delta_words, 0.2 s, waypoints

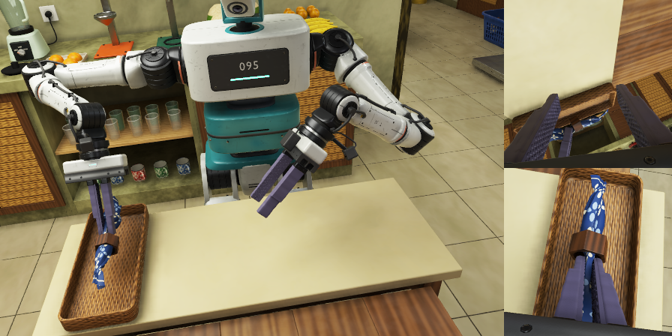R -378 604 689, 7 87 -49, -99 0 -14, 9. L -23 537 673, -66 68 -31, 17 -26 -95, 74. Base. Camera 694, -4 55 83, 100 8 0

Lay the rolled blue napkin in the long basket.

R down 27 close 4 L right 0 B500500500
